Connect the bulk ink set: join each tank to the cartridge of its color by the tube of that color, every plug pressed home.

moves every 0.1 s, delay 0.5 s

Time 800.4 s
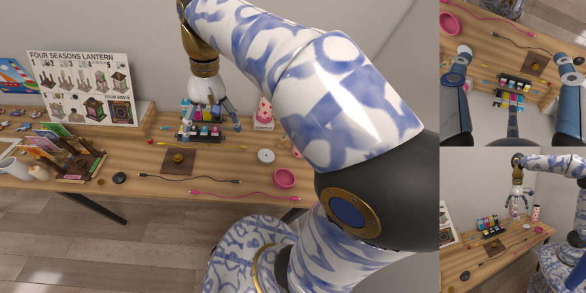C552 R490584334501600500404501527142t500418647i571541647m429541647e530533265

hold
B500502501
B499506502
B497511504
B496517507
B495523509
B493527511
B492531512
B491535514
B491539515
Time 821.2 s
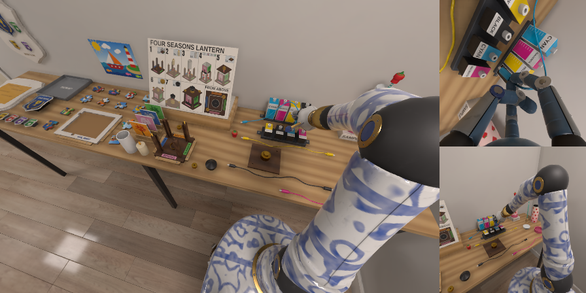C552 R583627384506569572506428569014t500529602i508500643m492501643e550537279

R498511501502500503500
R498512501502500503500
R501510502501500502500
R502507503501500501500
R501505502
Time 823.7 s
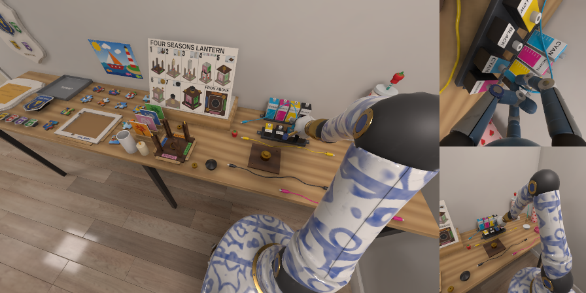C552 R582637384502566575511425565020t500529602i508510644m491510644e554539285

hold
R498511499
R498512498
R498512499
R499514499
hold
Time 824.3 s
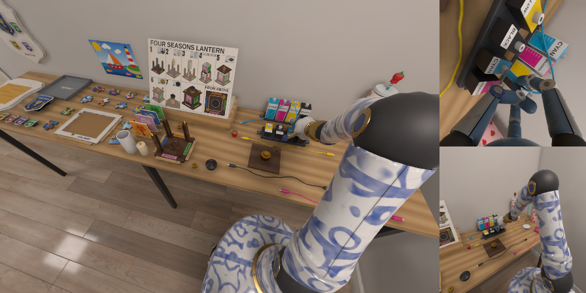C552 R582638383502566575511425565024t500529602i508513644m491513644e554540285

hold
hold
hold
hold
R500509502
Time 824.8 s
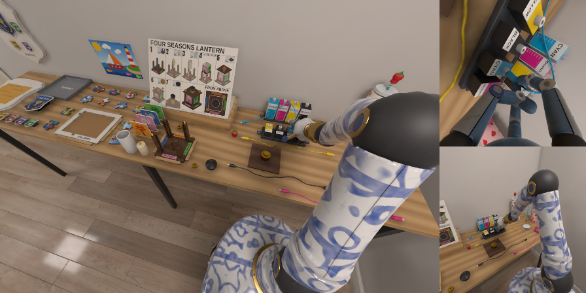C552 R582639383502565576510424565024t500529602i509513645m492513644e553540286

R501506504
R501502505
R501499505
R501497504
R502496503
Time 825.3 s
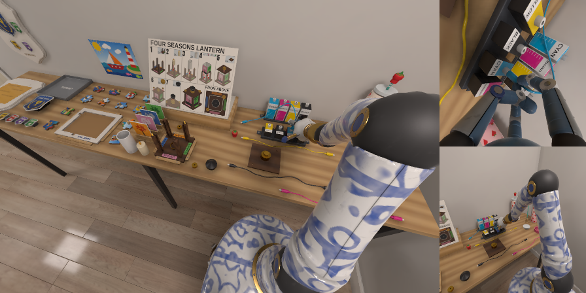C552 R582639383502565576510424565024t500529602i509513645m492513644e553540286

R502497502
Ri486499493m512497493
Rm512499494
hold
hold
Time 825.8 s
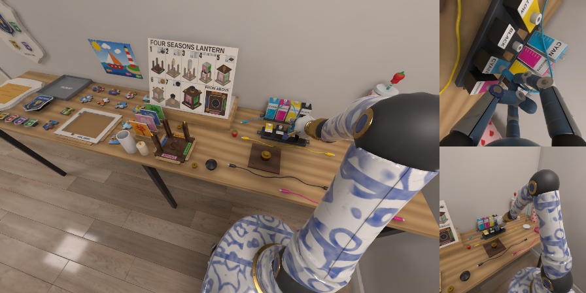C552 R582637384502567574510426566016t500529602i509504643m492504643e553539284

Ri514508501m486508501
Ri514508498m487508498
Ri513507498m487507498
Ri507505501m493504501
Ri498501504m501501504
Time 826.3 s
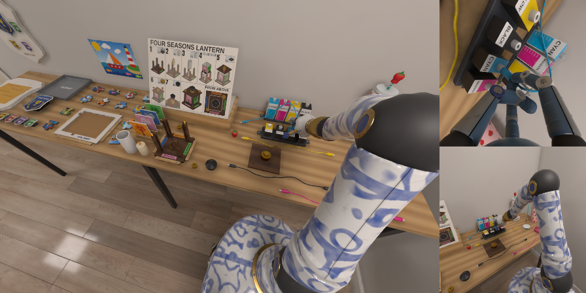C552 R582636384502567574511426567015t500529602i509501643m492501643e554539284

Ri495500505m504500505
Ri493499503m505499503
hold
hold
Rm502500500
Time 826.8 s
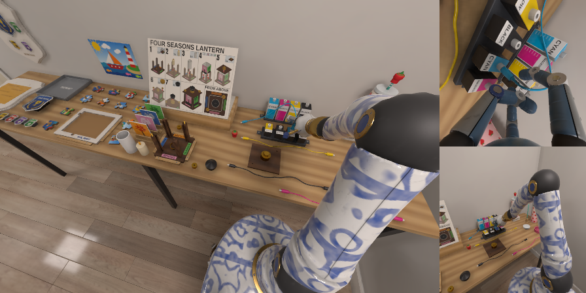C552 R583636384502567574511426567034t500529602i522509642m479509642e554539284

hold
hold
R499496495
R499490490
R499483482500501501500
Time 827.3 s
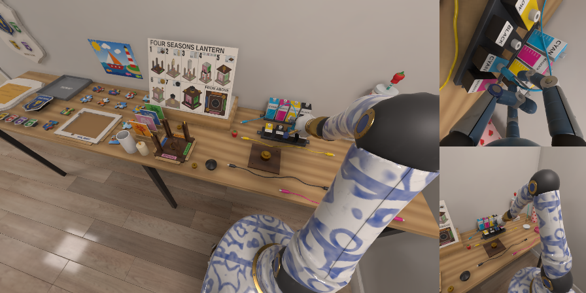C552 R583636384502567574511426567027t500529602i516509646m484509646e554539284

R497479477499501503500
R491481481496503507500
R486486489494507512500
R481491498491510517500
R477496503489513521500
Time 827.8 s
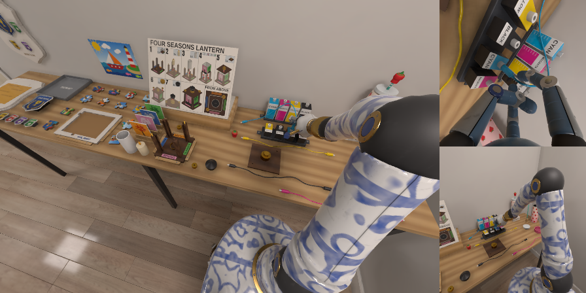C552 R582632380502567574512426566026t500529602i515509646m485509646e552537278

R476499506488515522500
R476499507487515521500
R475498507487516521500
R475498507487516520500
R476498506486516519500
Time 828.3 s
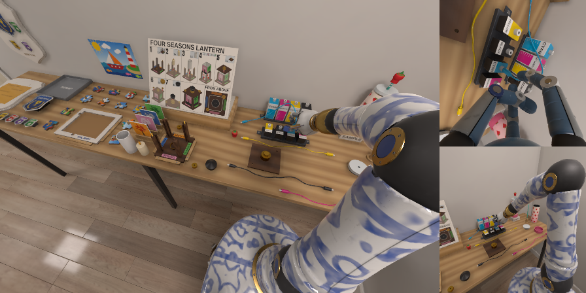C552 R574625375495576565539441571026t500529602i515509646m485509646e548534271

R475499507485517518500
R475499507484517517500
R476499508484517516500
R478501512485519515500
R480503517485520512500e490514528
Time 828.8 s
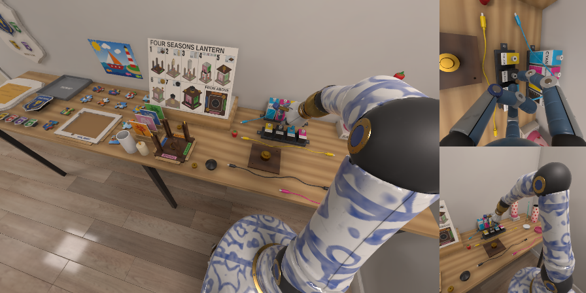C552 R561625378483585550572476565026t500529602i515509646m485509646e546536277

R482506523484521509500
R484509528485523507500
R486510530485524506500
R486510531486523505500
R486512530486522503500
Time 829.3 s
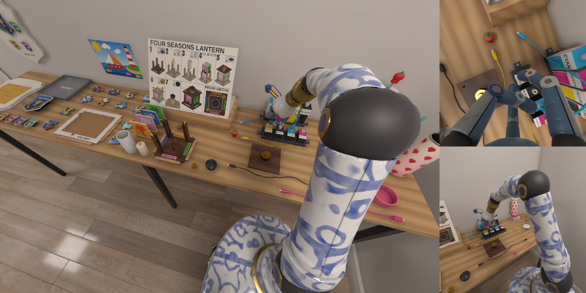C552 R547625383471591530593519532026t500529602i515509646m485509646e541542291

R488514527488521502500
R492519521491516502500
R495522513495510501500
R497519506498505500500
R498513501
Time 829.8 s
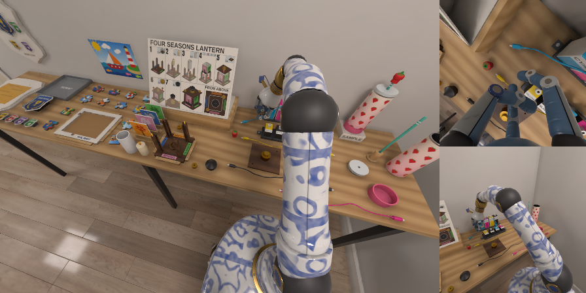C552 R539631399472595515594530483026t500529602i515509646m485509646e536558312

R500507500
hold
hold
hold
hold
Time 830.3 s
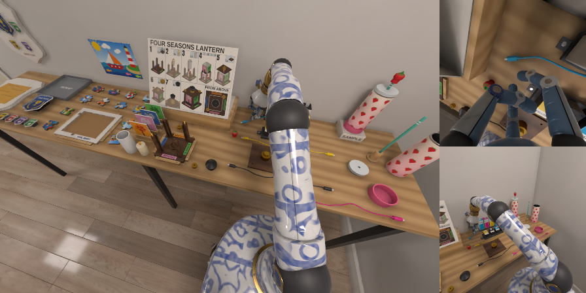C552 R536641405473596510589529464026t500529602i515509646m485509646e535569320

hold
R500503503500496501500
R499508506500490502500
R497514511501483504500
R496516513501479505500
R497518512501481505500
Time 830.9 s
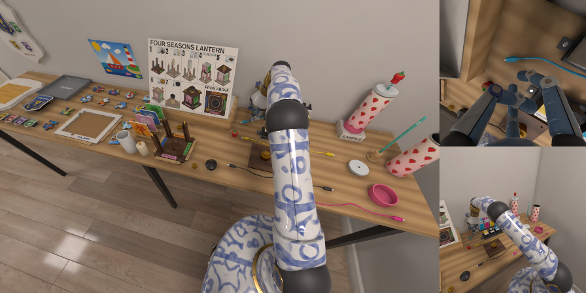C552 R536642405473596511589529464026t500529602i515509646m485509646e535569320

R498518509501485504500
R498516505501492503500
R497515501
R498511500
R499507500
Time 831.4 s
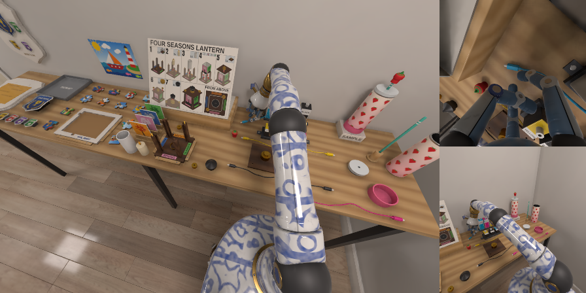C552 R534649411465594502593535492026t500529602i515509646m485509646e543585329

hold
Ri500501501m500501501
Rm499501502
Ri500502502m499502503
Ri500503502m498502503
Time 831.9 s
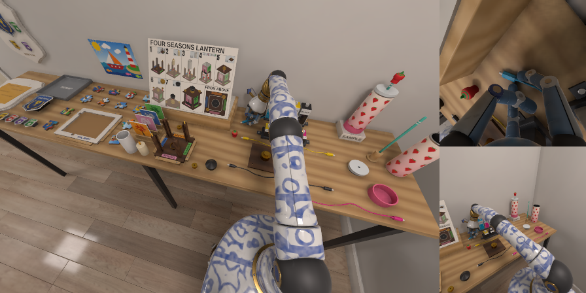C552 R533656412462593500593538499026t500529602i515508646m485508646e545592331

Rm497503503
Ri500504501
R499503500
hold
Ri496497499m504497499
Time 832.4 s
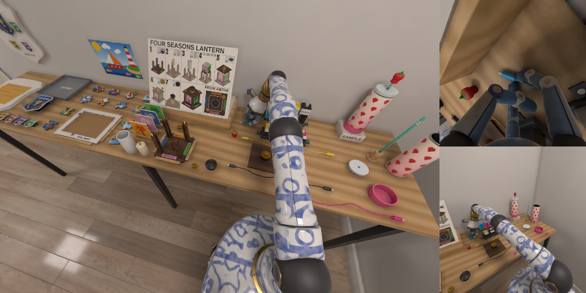C552 R534655412462593501593538499025t500529602i515508647m486508647e545592332

Ri482489489m520488486
Rm519489487
hold
Ri489499495m512497494
Rm512498494
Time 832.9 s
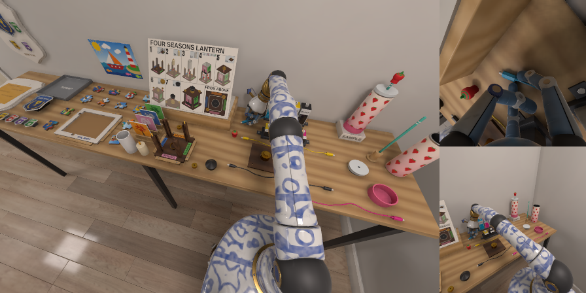C552 R533655412462593501593538499025t500529602i515509647m486509647e545592332

Rm512497493
hold
Rm511496492
hold
hold
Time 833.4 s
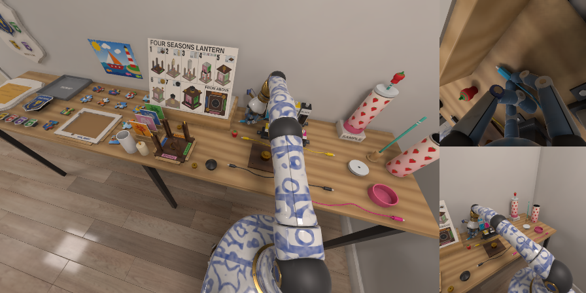C552 R533656412462593500593538499013t500529602i509500643m494499642e545592331

hold
R500496500
R501491500501499499500
R502482500502499497500
R503471500503498495500
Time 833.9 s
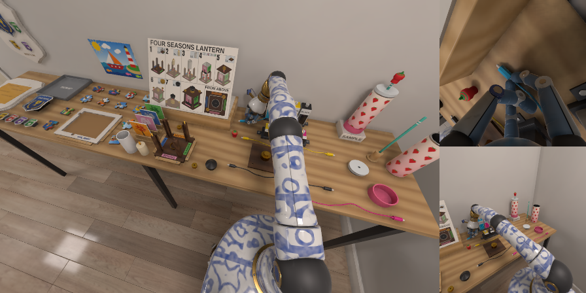C552 R533656412462593500593538499013t500529602i509500644m494498641e545592331

R506460499505497491500
R511453498508495487500
R517448497509494484500
R521446496509494482500
R523447496509493481500
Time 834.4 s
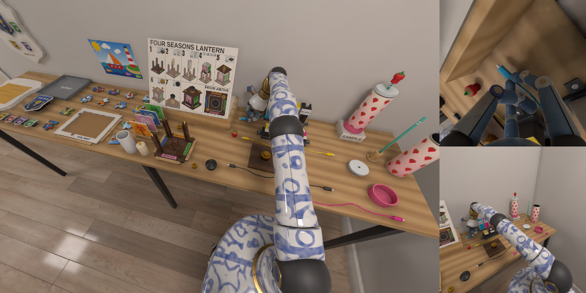C552 R534648412466594502594534502013t500529602i509500644m494498641e544588330

R524448495509493480500
R525453494509493478500e481474479
R525457493509492477500
R524462494508492476500
R523467496508493475500
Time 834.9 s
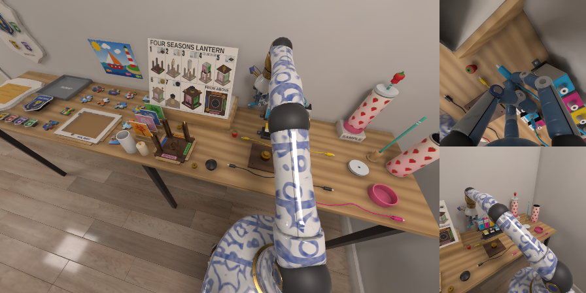C552 R545620411494598516599503516013t500529602i509500644m494498641e537569321

R517477502507494474500
R511486508506494474500
R507497515505494473500
R503506520505494473500
R500514522505495476500
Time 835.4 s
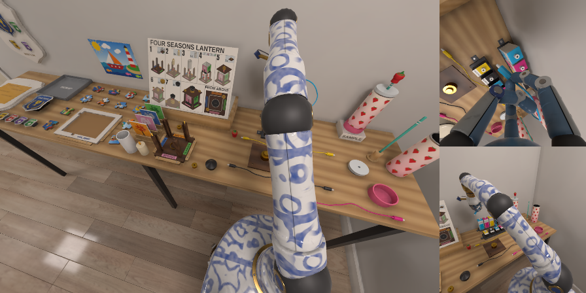C552 R558599409528591532589463526013t500529602i509500644m494498641e529558311

R499521520504497480500
R499526514502498486500
R500529508501499492500
R500528504
R500524501
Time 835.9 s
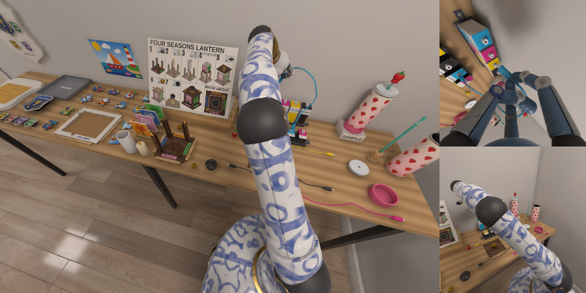C552 R564595417563562547555422529013t500529602i509500644m494498641e514559307

R500517500
R500511500
R500505500
hold
hold
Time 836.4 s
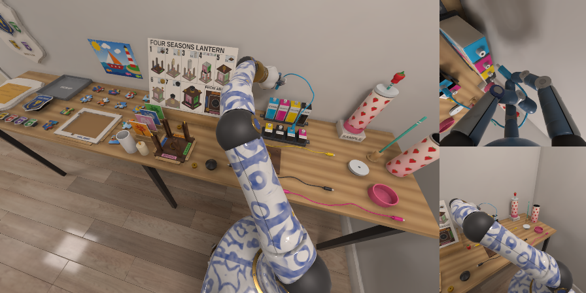C552 R564609421570551549543414529013t500529602i509500644m494498641e506568311

hold
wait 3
R500504500499500498500
R500508500498500497500
R500511500498500497500
R501511499498500497500
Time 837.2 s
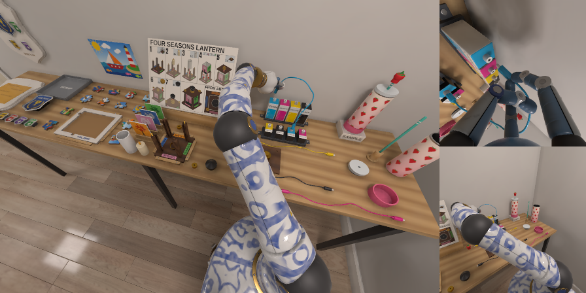C552 R564612421570552549543414529013t500529602i509500644m494498641e506569311

R503508500498500498500
R504505500499500499500
R503504500
R500503499499500501500
R500502500496500505500
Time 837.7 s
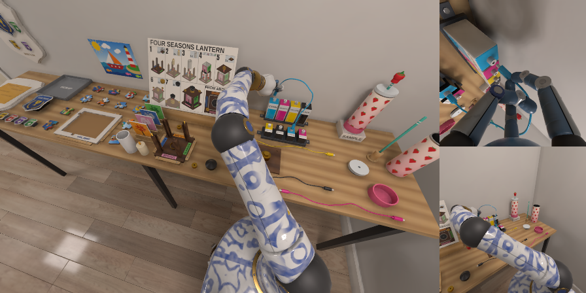C552 R565616421572550548539413531013t500529602i509500644m494498641e504572312

R500502501494500508500
R500501501493501510500
R500500500493501511500i489498495m512495492
R500502500494500509500
R499504500496500507500
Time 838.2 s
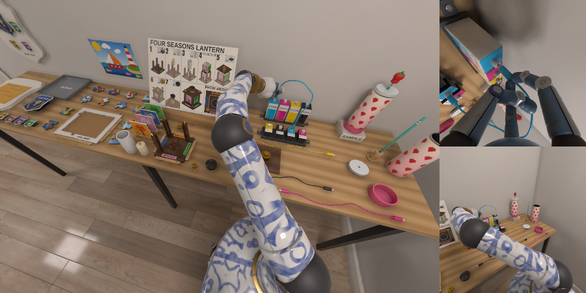C552 R566618421572551546539414533013t500529602i509501644m494499641e504573313

R498506500497500504500
R498507499
hold
R499506501
hold
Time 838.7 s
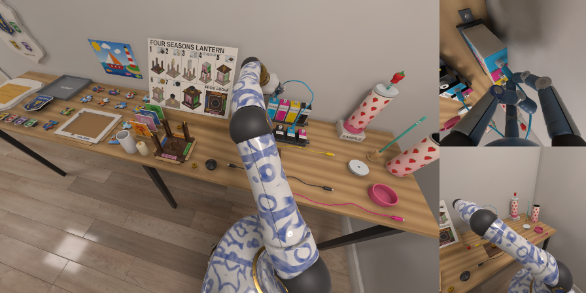C552 R565619421562568539554427542014t500529602i509503644m493500642e515569316

hold
hold
hold
hold
R499506502
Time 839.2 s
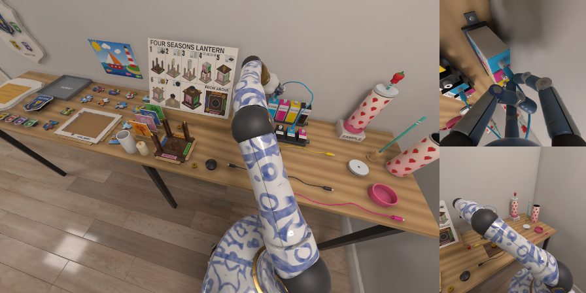C552 R565619421562569538554427543015t500529602i508505645m492501642e516569316

R498507502
R497510501
R497513501
R497515501
R497516501
R497516501
R498515502
hold
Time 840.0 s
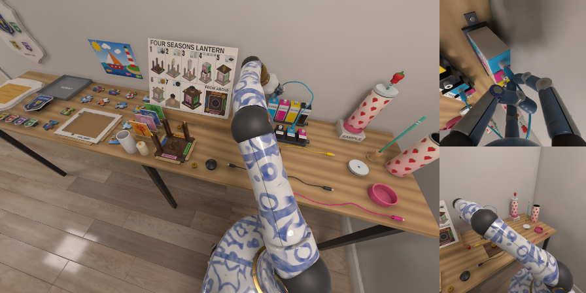C552 R565620421562568538554427543015t500529602i507506645m492502643e515570317

R499514502499500502500
hold
hold
hold
R501510503
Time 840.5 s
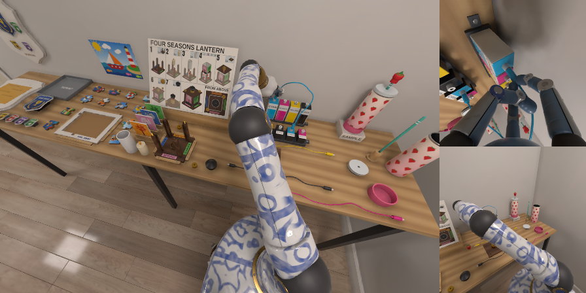C552 R564622421563568539553427542020t500529602i507511646m491507644e514570317

R502507503
R504503503
R504499503
R504497502
R503496501i489496494m514494491
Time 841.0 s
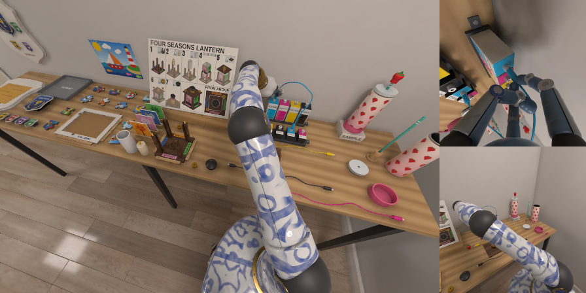C552 R564622421563567539553426542020t500529602i508511646m491508644e514570317

Ri488499494m513497492
Rm512499493
R500499500m512499494
hold
hold
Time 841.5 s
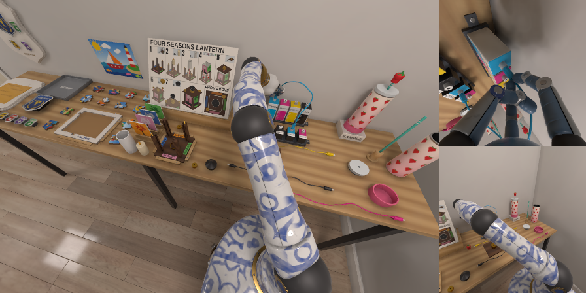C552 R565620421562569538554428543014t500529602i509502644m493499642e516569316

Ri506504499m492504502
Ri513508498m483510502
Ri513508498m485509500
Ri510506501m487509502
Ri500502503m500504503
Ri496499504m505502503
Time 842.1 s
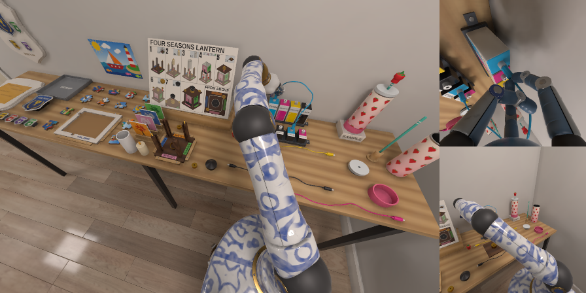C552 R565620421561569538555428543014t500529602i509502644m493498642e516569316

Ri494499503m507500502
Rm505499501
hold
hold
Rm501500500
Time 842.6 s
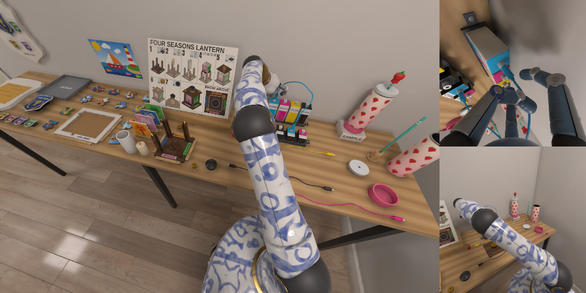C552 R565620421561569538555428543034t500529602i520510644m478509645e516569316

hold
R500499500
R497496498
R493492495
R487485491
R482481487500501502500
R481484484500502506500
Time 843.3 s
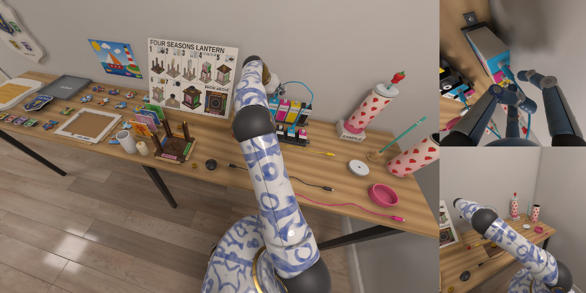C552 R565620421561569538555428543027t500529602i515509647m485509647e516569316

R483491482500503511500
R488501481500505517500
R491509481500508522500
R493514480499509525500
R493515480498509526500
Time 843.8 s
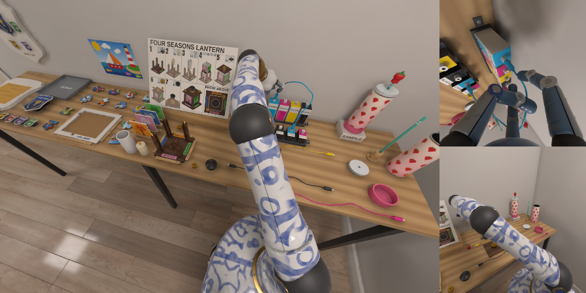C552 R558612415559571538558430542027t500529602i515509647m485509647e514563311

R493515480498510525500
R493516481497510525500
R494516480495510525500
R494515480494510524500
R494516481494511524500
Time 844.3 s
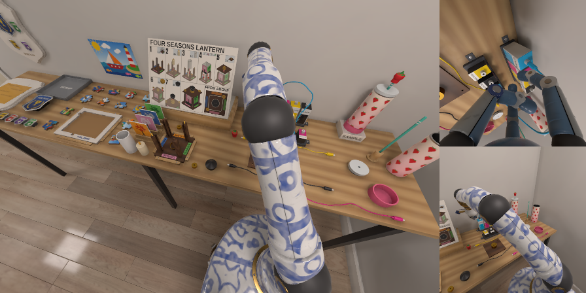C552 R552617405535588532583455533027t500529602i515509647m485509647e519556305

R494516480493511524500
R494516480491510524500
R494517481491510523500
R495519483491509521500
R495520484491508519500
